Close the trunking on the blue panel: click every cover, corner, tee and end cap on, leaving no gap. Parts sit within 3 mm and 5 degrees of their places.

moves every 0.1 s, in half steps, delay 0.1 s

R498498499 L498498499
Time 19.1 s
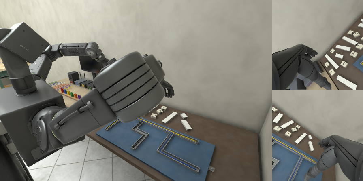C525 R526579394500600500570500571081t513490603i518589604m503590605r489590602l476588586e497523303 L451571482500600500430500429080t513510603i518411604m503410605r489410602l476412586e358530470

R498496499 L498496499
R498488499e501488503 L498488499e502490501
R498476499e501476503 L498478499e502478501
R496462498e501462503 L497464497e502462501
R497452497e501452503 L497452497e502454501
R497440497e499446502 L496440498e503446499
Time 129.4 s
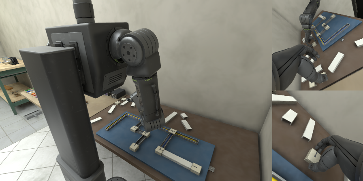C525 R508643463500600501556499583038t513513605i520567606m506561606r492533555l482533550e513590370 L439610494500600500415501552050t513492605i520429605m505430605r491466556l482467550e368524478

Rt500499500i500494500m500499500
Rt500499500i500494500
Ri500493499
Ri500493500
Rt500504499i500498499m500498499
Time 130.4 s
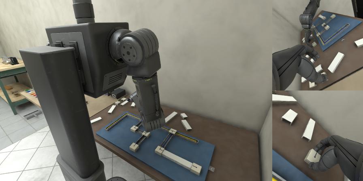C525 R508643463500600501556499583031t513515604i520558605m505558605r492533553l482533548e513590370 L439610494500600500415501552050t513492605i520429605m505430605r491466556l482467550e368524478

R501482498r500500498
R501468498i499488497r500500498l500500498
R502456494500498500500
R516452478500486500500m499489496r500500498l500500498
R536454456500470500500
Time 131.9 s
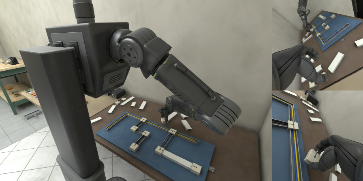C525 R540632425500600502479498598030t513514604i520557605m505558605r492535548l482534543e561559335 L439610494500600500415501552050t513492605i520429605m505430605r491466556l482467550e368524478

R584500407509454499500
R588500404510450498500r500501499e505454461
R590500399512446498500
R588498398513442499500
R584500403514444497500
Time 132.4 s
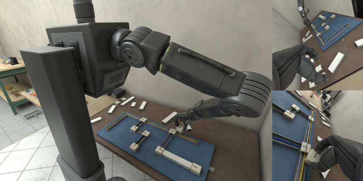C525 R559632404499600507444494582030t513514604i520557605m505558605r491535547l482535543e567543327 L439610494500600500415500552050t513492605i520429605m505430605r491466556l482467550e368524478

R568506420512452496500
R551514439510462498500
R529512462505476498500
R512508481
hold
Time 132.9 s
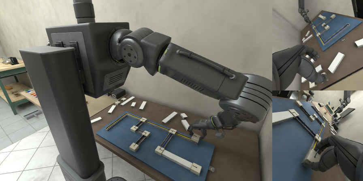C525 R573634388496599515420488558030t513514604i520557605m505558605r491536547l482535543e566543325 L439610494500600500415500552050t513492605i520429605m505430605r491466556l482467550e368524478

hold
hold
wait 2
R498508499499502497500
R498516499
R498518499
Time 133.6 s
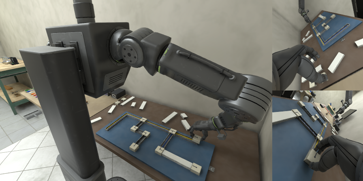C525 R573635388498599515419489558030t513514604i520557605m505558605r491536547l482535543e566544325 L439610494500600500415500552050t513492605i520429605m505430605r491466556l482467550e368524478

R497514501
R498508506498500499500
R497504512494500498500
R496502514486500498500
R497504512477500497500
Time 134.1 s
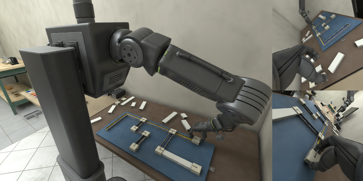C525 R573637389499599513420491559030t513514604i520557605m505557605r491536547l482535543e566545326 L439610494500600500415500552050t513492605i520429605m505430605r491466556l482467550e368524478

R498508506477500497500
R497512501484500498500
R499510497490500498500
R499504497496500498500
hold
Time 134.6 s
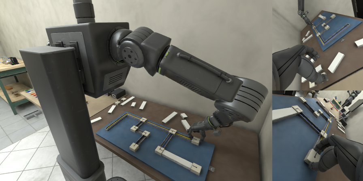C525 R573639390500600500419500559030t513514604i520557605m505557605r491536547l482535543e567547330 L439610494500600500415500552050t513492605i520429605m505430605r491466556l482467550e368524478

R499500497
hold
Rt501518496i499491497m500492497
R499502497t500506499i500497499m500497499
R499504497t500499500i500501500m500501500
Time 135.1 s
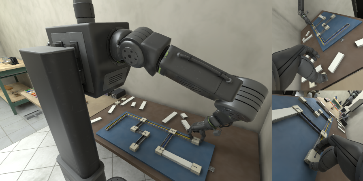C525 R573639390500600500419500559031t513514604i520557605m505557605r491536547l482535543e567547330 L439610494500600500415500552050t513492605i520429605m505430605r491466556l482467550e368524478

Rt500499500
Rt500499500i500502500m500503500
R499500497t500499500i500503500m500504501
R499492497t500496500i500508500m500509501r500499501l500500501
R498472499t500493500i500513500m500514501r500498503l501498502
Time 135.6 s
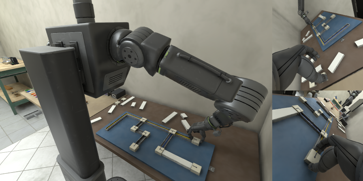C525 R573639390500600500420500559038t513510604i520561605m505560605r491535547l482535543e567547329 L439610494500600500415500552050t513492605i520429605m505430605r491466556l482467550e368524478

R502454494t500496500i500513500m500513501r500499505l500499504
R524460480496500494500t500501500i500506500m500505500l500499503
R542482461491500490500i500500499r500500502
R541506465i500497500m500498500r500501503l500500501
R524520478l500500501
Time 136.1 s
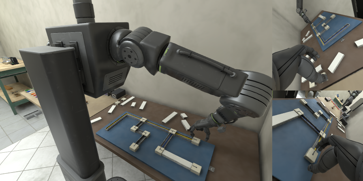C525 R578634385505600497420506559049t513509604i520570605m505571605r492534552l482533547e568541327 L439610494500600500415500552050t513492605i520429605m505430605r491466556l482467550e368524478

R508526492
R501528498r500500502l501500501
R498526499l501500501
R499526497499500497500l500500501
R499526497r500499501l500500501
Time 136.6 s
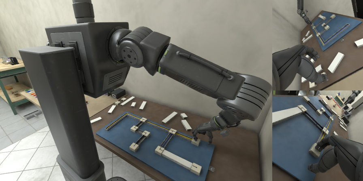C525 R579637385504600497420505559046t513509604i520568605m505568604r492535555l482533548e567545328 L438610494501600500415501552050t513492605i520429605m505430605r491466556l482467550e369524478

Ri500502501l500500501
Ri500503501
Ri500504502m501504502l500500501
Ri500505502
R502520494t500499500i500506502m501506502 L504500500500498500500t500503500i500497500m500497500
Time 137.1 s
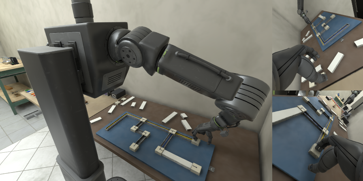C525 R579637385504600497420505559045t513509604i520567605m505567605r492534556l482533550e567545329 L438610494501600500415501552050t513492605i520429605m505430605r491466556l482467550e369524478

R502502494i500507501 L509508504500484500500m500496500
R502480496497502497500i500508501m501507502e508472490 L518518510500468500500i500497500
R503454499499522497500 L525530517499448502500
R504428502503542499500i500503500m500504500 L528540520500434500500
R506412502506562500500i500497499m499498499 L527548524502424501500
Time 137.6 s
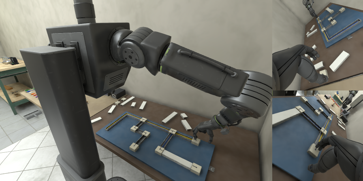C525 R580633385504600496423506564053t513508604i520575606m506574607r492534556l482533550e568542327 L442614497500600499406500534056t512495605i520426605m505426605r491466556l482467550e369525478

R507410505507568503500m499497499 L525550523502420501500
R510424508506560502500 L526542522502428501500
R509442510505548504500i500499500 L525534517501440498500
R509454510503538503500m500499500 L525530513501452498500
R510458508503534503500 L522532514501450498500
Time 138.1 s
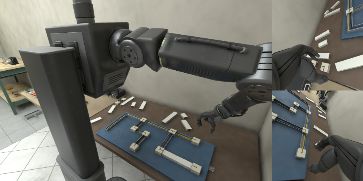C525 R581617386502600498457502590050t513508604i520571605m505571606r492534556l482533550e568525318 L447623501499600499401499483056t512495605i520426605m505426605r491466556l482467550e374527481

R508458508503532503500 L523540518501438498500
R504464506504528502500 L523546523503426499500
R503476503502518501500 L522550524503422499500
L518548520504426500500
L512544514504440500500
